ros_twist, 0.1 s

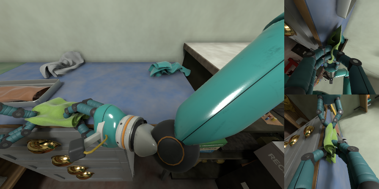R 350 166 852, 37 91 -19, 45 0 89, 1, tips 0 -11 147, 12 6 149, -12 8 148. L 339 271 854, 62 -72 -31, 45 0 89, 0, tips 0 10 147, 12 -7 148, -12 -7 148. Base. Head 0 40. Camera 193 0 1054, 77 0 -64, 0 -100 0

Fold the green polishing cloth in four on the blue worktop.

right_twist: {linear: {x: 0.039, y: -0.007, z: 0.064}, angular: {x: -0.05, y: -0.21, z: -0.07}}
right_gripper: {position: 0.000}
right_thumb: {thumb_x: 0.000, thumb_y: 0.000, thumb_z: 0.000}
right_index: {index_x: 0.000, index_y: 0.000, index_z: 0.000}
right_middle: {middle_x: 0.000, middle_y: 0.000, middle_z: 0.000}
left_twist: {linear: {x: 0.039, y: -0.004, z: 0.066}, angular: {x: 0.00, y: -0.27, z: 0.00}}
left_gripper: {position: 0.000}
left_thumb: {thumb_x: 0.000, thumb_y: 0.000, thumb_z: 0.000}
left_index: {index_x: 0.000, index_y: 0.000, index_z: 0.000}
left_middle: {middle_x: 0.000, middle_y: 0.000, middle_z: 0.000}
cmd_vel: {linear: {x: 0.000, y: 0.000}, angular: {z: 0.00}}
head: {pan: 0.00, tilt: 0.00}
